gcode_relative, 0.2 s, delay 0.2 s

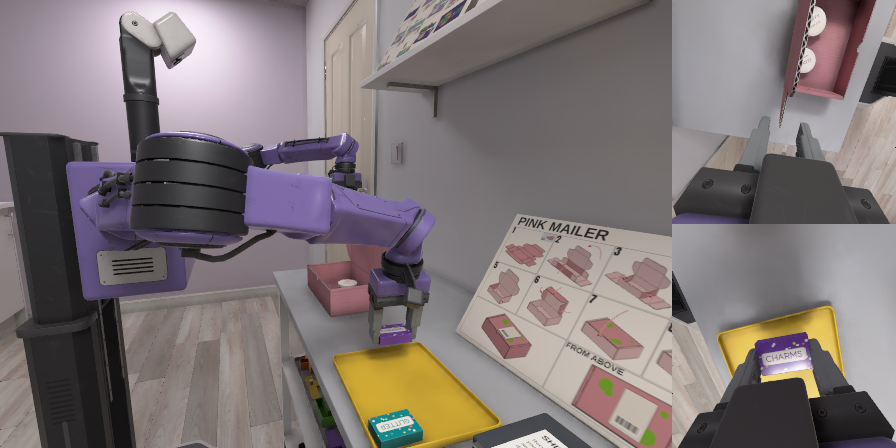R 488 -326 70, 2 21 -98, 99 -12 0, 61. L 583 167 231, 0 -14 -99, -100 0 0, 35. Base. Camera 212 -817 362, 32 93 -16, 95 -32 0

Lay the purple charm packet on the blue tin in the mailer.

T1 G91 G1 X1.8 Y19.2 Z17.2 A0.0 B0.0 C-8.1 S54.8
